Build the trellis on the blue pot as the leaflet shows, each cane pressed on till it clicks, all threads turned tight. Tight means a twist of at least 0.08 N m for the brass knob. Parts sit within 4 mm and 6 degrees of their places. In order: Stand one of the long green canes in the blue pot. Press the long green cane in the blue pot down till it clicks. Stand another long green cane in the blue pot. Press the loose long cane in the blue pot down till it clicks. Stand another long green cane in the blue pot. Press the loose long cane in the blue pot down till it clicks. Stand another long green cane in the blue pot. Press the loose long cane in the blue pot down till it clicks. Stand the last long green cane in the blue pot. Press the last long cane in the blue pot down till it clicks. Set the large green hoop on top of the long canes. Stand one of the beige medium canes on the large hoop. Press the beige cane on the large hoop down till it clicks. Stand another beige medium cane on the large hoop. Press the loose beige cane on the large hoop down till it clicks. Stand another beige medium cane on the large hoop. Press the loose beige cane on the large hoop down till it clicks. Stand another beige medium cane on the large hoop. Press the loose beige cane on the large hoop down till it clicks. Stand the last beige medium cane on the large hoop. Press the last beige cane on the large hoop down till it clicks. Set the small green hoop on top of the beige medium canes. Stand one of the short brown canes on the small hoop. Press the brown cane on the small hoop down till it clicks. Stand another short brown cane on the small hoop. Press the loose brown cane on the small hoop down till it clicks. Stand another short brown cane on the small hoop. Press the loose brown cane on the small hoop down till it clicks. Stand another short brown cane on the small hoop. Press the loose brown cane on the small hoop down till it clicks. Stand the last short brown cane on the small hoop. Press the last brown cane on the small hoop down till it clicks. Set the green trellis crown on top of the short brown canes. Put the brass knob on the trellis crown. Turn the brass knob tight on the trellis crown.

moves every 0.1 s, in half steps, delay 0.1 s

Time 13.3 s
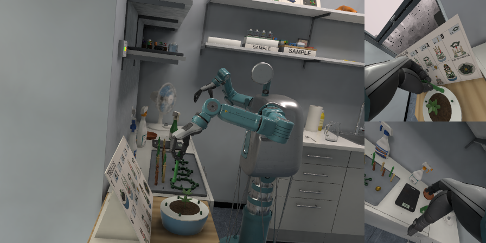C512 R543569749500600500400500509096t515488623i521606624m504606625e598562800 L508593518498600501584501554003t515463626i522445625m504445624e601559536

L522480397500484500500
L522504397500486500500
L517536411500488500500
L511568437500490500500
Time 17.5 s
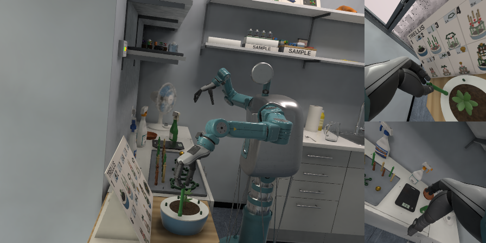C512 R543569749500600500400500509096t515488623i521606624m504606625e598562800 L513607492498600498577503564012t515466625i521440626m504439626e601561536

Lt500494500i500506500m500506500
Lt500494500i500506500m500506500
Lt500494499m500506499
Li500504499m500501499
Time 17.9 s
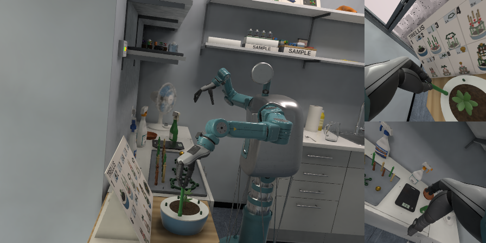C512 R543569749500600500400500509096t515488623i521606624m504606625e598562800 L513607492498600498577503564001t515461625i521446627m504445626e601561536

L500500500t500494498i499504498
Lm500501498
L500502500t501494498m500503498
L500508500
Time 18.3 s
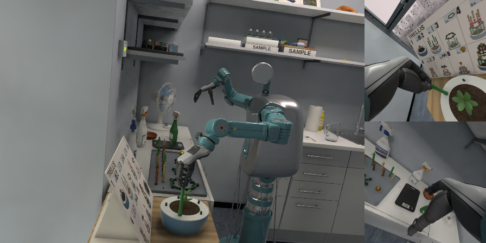C512 R543569749500600500400500509096t515488623i521606624m504606625e598562800 L513607492498600497577503564000t514461625i521446626m504444626e601561536

L500516500
L500522500
L503526500
L502532499
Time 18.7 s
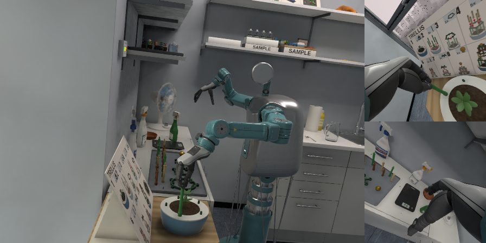C512 R544569750500600500400500509096t515488623i521606624m504606625e598562800 L513608492496600497576505564000t515460625i521447626m503444625e601561536

L502534499
L502538499
L500540497
L500534497
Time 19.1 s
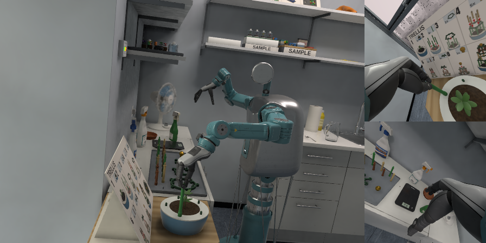C512 R544569750500600500400500509096t515488623i521606624m504606625e598562800 L514608492495600497576506564000t515460625i521447626m503445625e601561535

L500524497
L499514496
L499506498
L499502498
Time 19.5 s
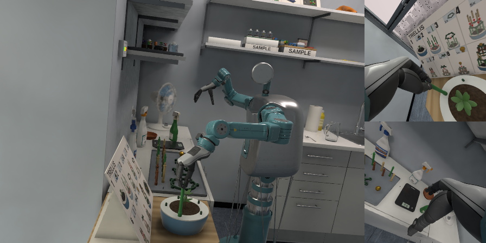C512 R543569750500600500400500509096t515488623i521606624m504606625e598563800 L513608492497600498577504564000t515461625i521447626m503445625e601561536

hold
Li500503499m501502499
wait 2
Lt500497499i500502499m500501499
L499502498t499500500i499500500m499500500
L499500498t500501500i500499500m500499500
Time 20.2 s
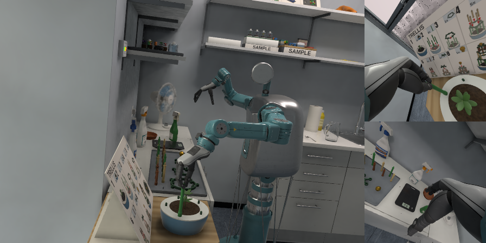C512 R543569750500600500400500509096t515488623i521606624m504606625e598562800 L513608492497600498577504564001t515462625i521447626m504444625e601561536

Lt500502500i500498500m500498500
L500500497t500502500i500497500m500497500
L500498500t500503500i500496500m500497500
L500496500t500508499i500491500m500492500
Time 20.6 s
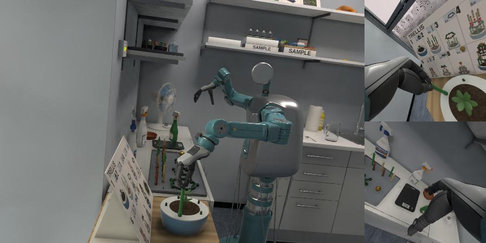C512 R543569749500600500400500509096t515488623i521606624m504606625e598562800 L513608492498600498577503564007t515465625i521444626m504442625e601561536

L500490503t500509499i500491500
L499470508t500506499
L497456522500502500500t500502500m500499500
L491466556500506500500
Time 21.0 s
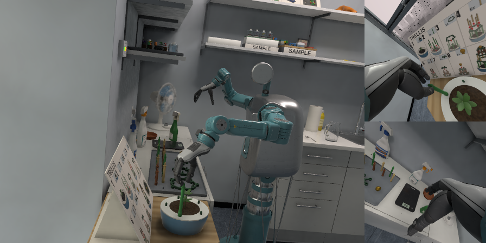C512 R543569749500600500400500509096t515488623i521606624m504606625e598562800 L513603493497600498577503564022t515472624i521435626m504435625e601561536

L485488591500510500500
L482504607500514500500
L482510610500516500500
L482512610502518499500
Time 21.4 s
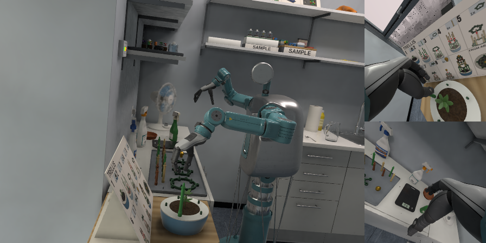C512 R543569749500600500400500509096t515488623i521606624m504606625e598562800 L510601512497600497582504558022t515472624i521435626m504435625e604560535

L482512610502520499500
L482512610502520499500
L482512610500522500500
L482512610500522500500
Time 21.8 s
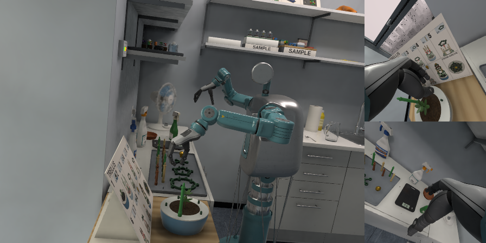C512 R543569749500600500400500509096t515488623i521606624m504606625e597562800 L506603535497600498589504546022t515472624i521435626m504435625e602560535

L482512610502522499500
L482512610503524500500
L482512610501524502500e455508513
L482512610500522500500
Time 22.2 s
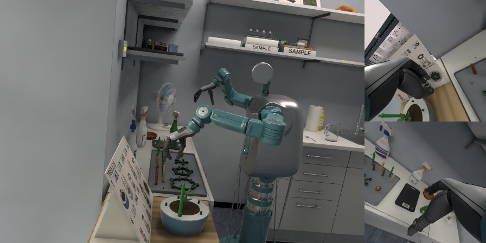C512 R543569749500600500400500509096t515488623i521606624m504606625e597562800 L502606562496600498596504528022t515472624i521435626m504435625e593563538

L482512610500522500500
L482514610502522499500
L482512610502520499500
L482512610500518500500
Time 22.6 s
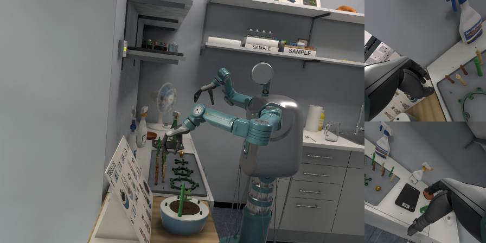C512 R543569749500600500400500509096t515488623i521606624m504606625e597563800 L498609585497600499599503513022t515472624i521435626m504435625e581567543

L482512610500518500500e438512538
L484512606500516500500
L483510599500512500500
L486508582500508500500
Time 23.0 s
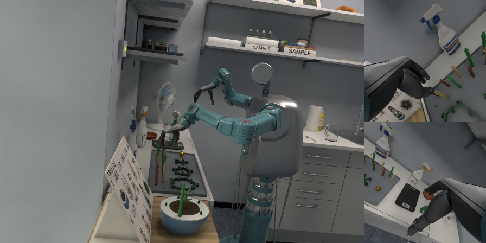C512 R543569749500600500400500509096t515488623i521606624m504606625e597563800 L494611608497600499600503501022t515472624i521435626m504435625e567569552

L489506560501506502500
L495504531
hold
L500500500
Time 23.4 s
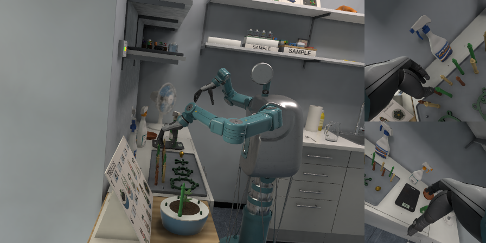C512 R543569749500600500400500509096t515488623i521606624m504606625e597563800 L493612616496600499600504499022t515472624i521435626m504435625e563571557

hold
hold
L499532498502502499500
L497562500
L499574498
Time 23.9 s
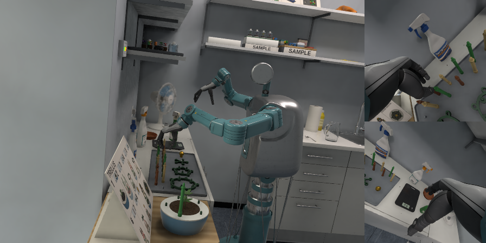C512 R543569750500600500400500509096t515488623i521606624m504606625e597563800 L492617616497600500600503498022t515472624i521435626m504435625e563572557

L500566500
L500548500e502512503
L500528500
hold
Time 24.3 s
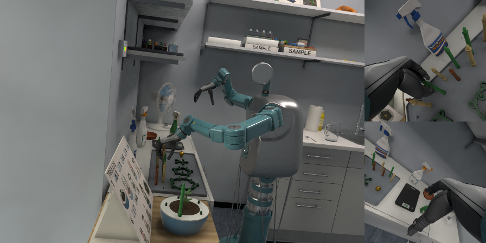C512 R543569749500600500400500509096t515488623i521606624m504606625e598562800 L492629616497600500600503498022t515472624i521435626m504435625e564577557

hold
L500500500
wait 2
Lt500497501i501503500m500504500
hold
Lt500496500i501503500m500504499
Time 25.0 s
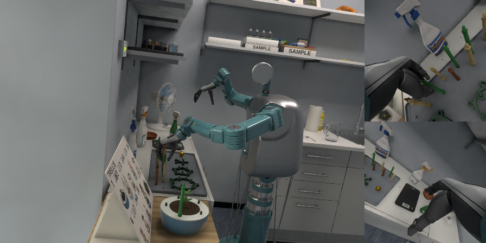C512 R543569749500600500400500509096t515488623i521606624m504606625e598562800 L492629616497600500600503498021t515471625i521435626m504436625e564577557

Lt501494500i500503500m500505499
Lt501493500i500504500m500505499
Lt501493499i500504499m501504499
Li499505498m501505498
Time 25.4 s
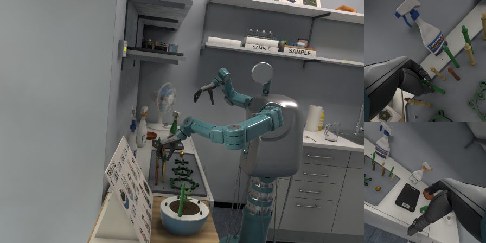C512 R543569749500600500400500509096t515488623i521606624m504606625e598562800 L492629616497600500600503498007t515464625i522440626m504443624e564577557

Lt500496499i499505499m501505498
Lt500494498m500505498
Lt499492498m500505498
Lt499491497
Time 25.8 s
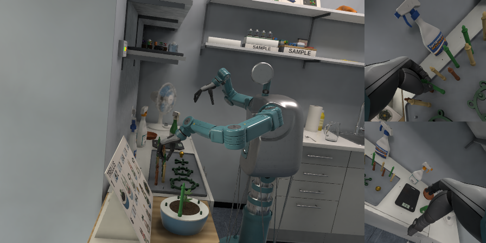C512 R543569749500600500400500509096t515488623i521606624m504606625e598562800 L492629616497600500600503498005t516464625i521443625m504445623e564577557

Lt499490497m500505498
Lt498490497i500503499
L500486500
L500460500
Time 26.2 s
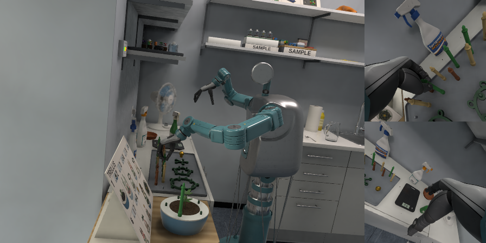C512 R543569749500600500400500509096t515488623i521606624m504606625e598562800 L492629616497600500600503498003t515462625i521443626m504446624e564577557

L506444481500498500500
L518444447500494500500
L529454417499490498500
L533462406500486500500
